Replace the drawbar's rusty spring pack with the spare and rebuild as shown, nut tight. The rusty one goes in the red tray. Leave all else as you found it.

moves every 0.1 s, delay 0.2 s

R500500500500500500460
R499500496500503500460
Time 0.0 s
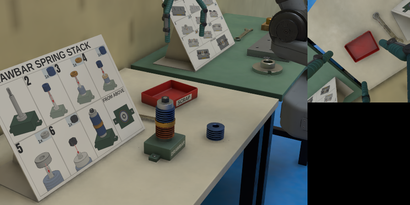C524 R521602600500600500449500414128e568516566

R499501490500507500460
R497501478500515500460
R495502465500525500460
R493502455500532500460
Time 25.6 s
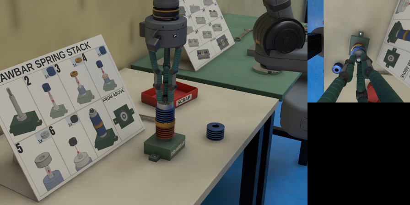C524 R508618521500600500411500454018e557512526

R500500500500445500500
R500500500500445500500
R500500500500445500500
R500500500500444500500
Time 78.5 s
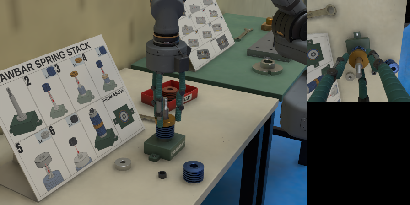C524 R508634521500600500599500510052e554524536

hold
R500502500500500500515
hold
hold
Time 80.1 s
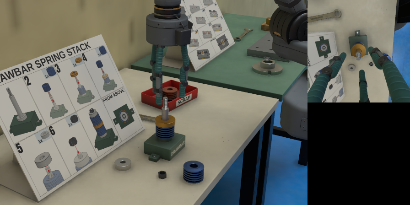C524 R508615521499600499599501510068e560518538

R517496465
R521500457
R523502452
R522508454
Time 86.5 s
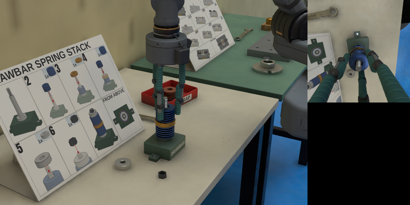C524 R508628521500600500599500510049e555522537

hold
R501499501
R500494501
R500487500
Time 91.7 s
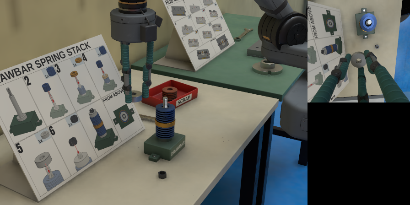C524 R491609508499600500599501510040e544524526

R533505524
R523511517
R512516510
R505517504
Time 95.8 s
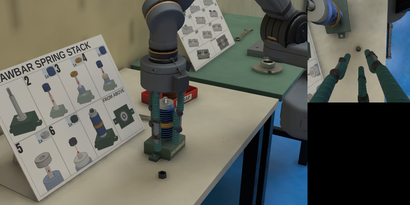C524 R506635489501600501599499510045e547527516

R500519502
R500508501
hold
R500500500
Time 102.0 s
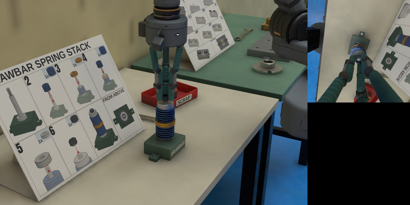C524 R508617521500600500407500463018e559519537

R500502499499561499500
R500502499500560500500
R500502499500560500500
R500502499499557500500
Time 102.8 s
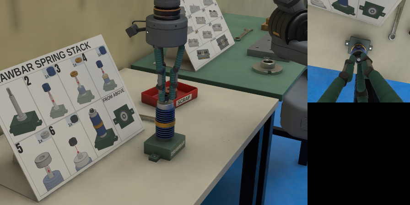C524 R508617521500600500462500593018e559518537

R500502499500511500500
R500502499500511500500
R499501500500511500500e502508503
R499501500500511500500e505520506
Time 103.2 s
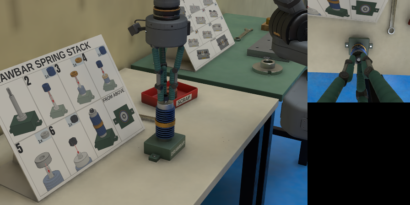C524 R508617521500600500478500598018e559519537

R499501501499510500500
R500501500499511500500
R500502499500511500511e514547498
R501502499500509501500e511540496
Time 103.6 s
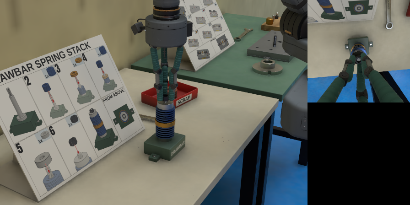C524 R508617521501600500493500600018e560524539

R501502499499506501500
Re503507500
hold
hold
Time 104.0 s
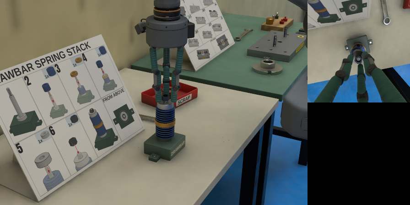C524 R509618521501600500504500600029e564537538

hold
hold
hold
R500499500500476500500
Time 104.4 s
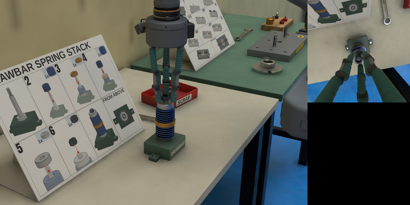C524 R509618521500600500504500600029e564538538

R500499500500452501500
R499500500500442501500
R500500500501441500500
R500500500501440500500
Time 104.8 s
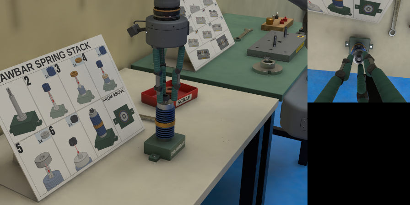C524 R508618521500600500460500592029e564536538

R500500500500441500500e499495501
R500500500500441500500
R500500500500441500500
R499500500500441500500
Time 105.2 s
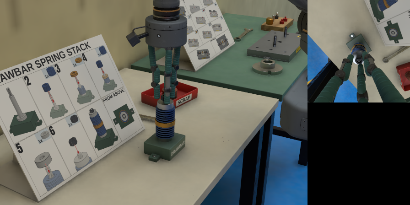C524 R508618521500600500404500527029e564533539

R500500500500442500500e501496501
R500500500500442501500
R500500500500441501500
R500500500500441500500
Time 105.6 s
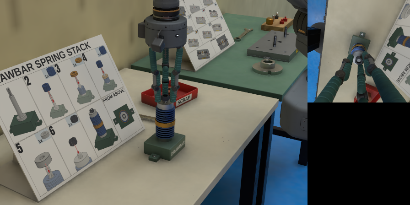C524 R508618521500600500418500443029e563531539

R500500500501441500500
R500500500501441500500e498498499
R500500500500441500500
R500500500500441500500
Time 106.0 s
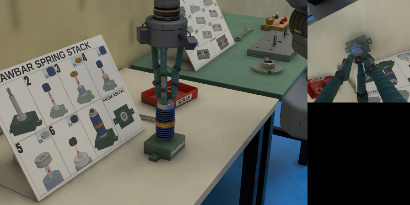C524 R508618521500600500492500400029e563528539

R500500500500441500500
R500500500501441500500
R500500500501441500500
R500499500500441500500e499499500
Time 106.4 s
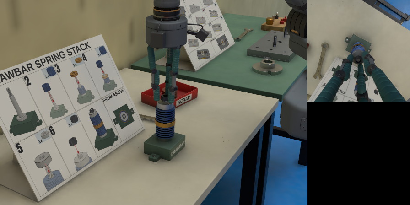C524 R508618521500600499571500430029e562527539

R500500501500441500500
R501500501500441500500
R500500500501445500471
R499500499501464500500
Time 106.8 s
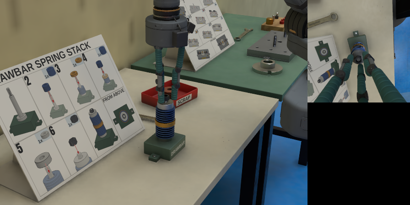C524 R509618521500600499599500511029e562525539

R500500500500486500500
R500500500500500500500
R500500500500509500500
R500500499500529500500
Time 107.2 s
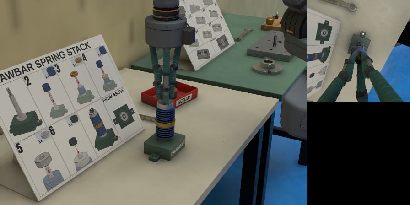C524 R508618521500600500586500551019e561524539

R500500499500548500500e503506500
R500500499500556500500
R500500499500559500500
R500500499499559500500
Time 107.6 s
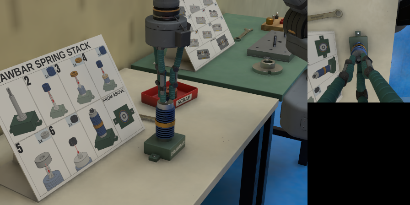C524 R508618521500600500600500503018e561525539

R500500499499558500500
R500500499499558500500
R500500499499558500500
R500500499499558500500e501507500
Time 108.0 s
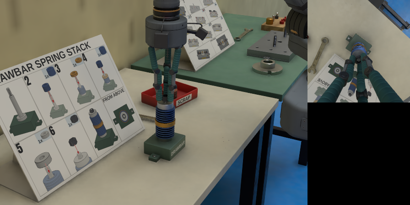C524 R508618521500600500567500426018e562527539

R500500499499559500500
R500500499499559500500
R500500499499559500500
R500500499499558500500
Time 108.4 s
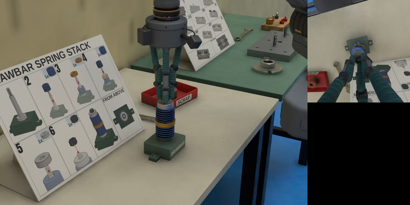C524 R508618521500600500486500401018e562529539

R500500499499558500500e502507500
R500500499499558500500
R500500499499559500500
R500500499499559500500
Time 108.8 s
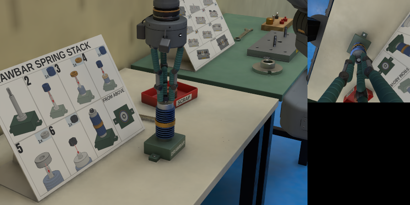C524 R508618521500600500415500447018e563530539

R500500499499558500500
R500500499499558500500e503508500
R500500499500559500500
R500500499500558500500
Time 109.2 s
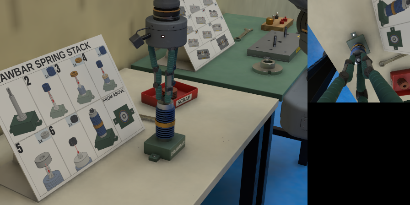C524 R508618521500600500405500530018e563532539

R500500499499558500500
R500500499499558500500
R500500499499555500511e501509499
R500500499499536500500
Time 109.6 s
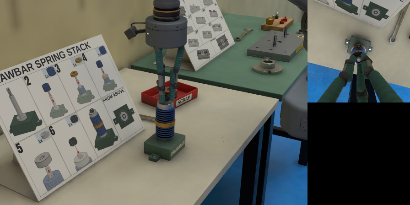C524 R508618521500600500461500592018e564535538

R501500499500514500500
R500500501500504500500
R500500501
hold
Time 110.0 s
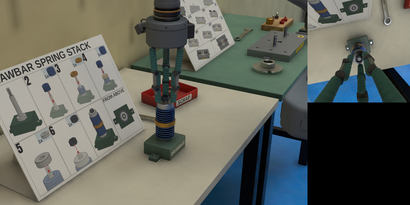C524 R508618521500600500504500600029e565538538

hold
hold
hold
R500500500500477500500
R500500500500454500500
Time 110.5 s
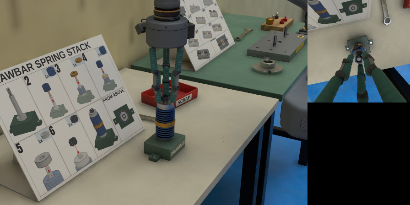C524 R508618521500600500505500600029e565538538

R499500500500445500500
R500500500500444500500
R500500500500444500500e500496501
R500500500501445501500
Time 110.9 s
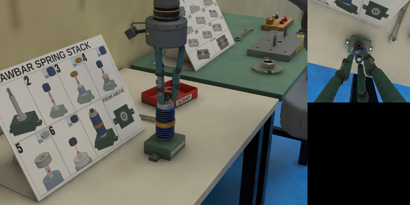C524 R508618521500600499444501583029e564536538

R500500500500445501500
R500500500500445500500
R500500501500445500500
R500499500500445500500
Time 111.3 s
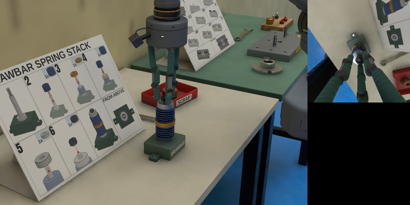C524 R509618521500600500401500515029e564533539

R500500500500444500500e498499500
R500500500500445501500
R500500500500445501500
R500500500501444500500
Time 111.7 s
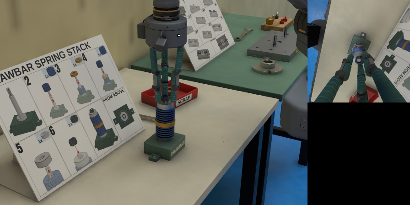C524 R508618521500600500422500437029e563531539

R499500500501445500500
R500500500500445500500
R501500500500445500500
R500500500500445500500e498498500
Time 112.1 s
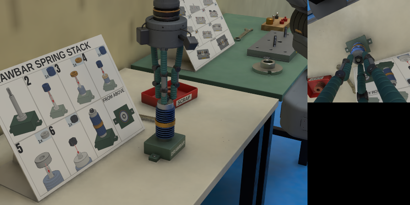C524 R508618521500600500494500400029e562529539

R499500500500444500500
R500500500501444500500
R500500500501444500500
R500500500500445500500
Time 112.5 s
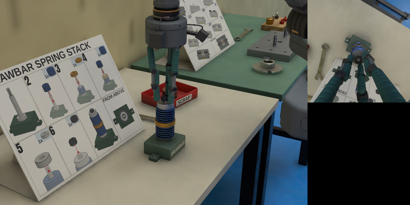C524 R508618521500600499569499428029e562527539

R500500500500445500500e500499500
R500500500500445500500
R500500500500445501500
R500500500500448501471
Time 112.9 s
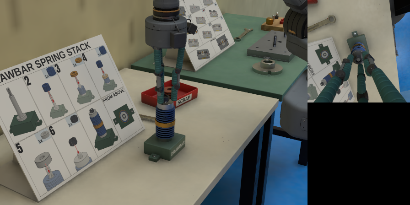C524 R508618521500600500600500502029e561526539

R500500500501466500500
R500500500500487500500
R500500500500500500500
R500500500500510500500
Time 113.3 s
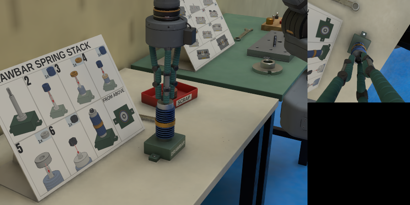C524 R508618521500600500581500559020e561524539

R500500499500529500500
R500500499500548500500
R500500499500558499500e502506500
R500500499499560499500
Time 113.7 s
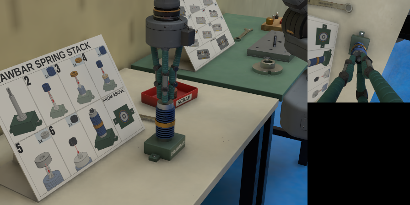C524 R508618521500600500594500533018e561524539

R500500499499559500500
R500500499499559500500
R500500499499559500500
R500500499499559500500e501505500
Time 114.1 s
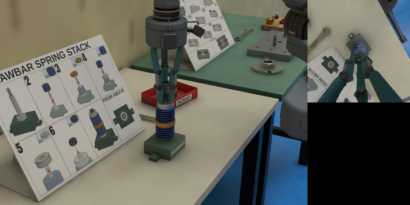C524 R508618521500600500585500448018e562526539

R500500499499559500500
R500500499499559500500
R500500499499560500500e502508500
R500500499499560500500
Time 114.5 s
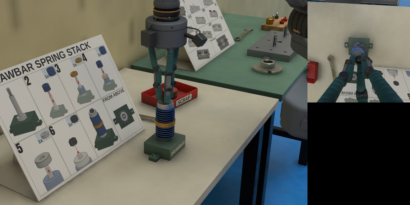C524 R508618521500600500514500401018e562528539

R500500499499559500500
R500500499499559500500
R500500499499560500500
R500500499499559500500
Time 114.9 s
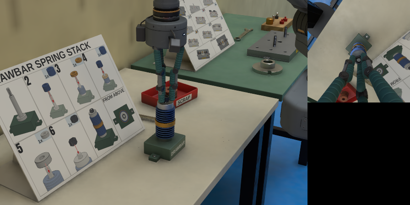C524 R508618521500600500432500427018e563530539

R500500499500559500500
R500500499500559500500e503508499
R500500499499559500500
R500500499499559500500
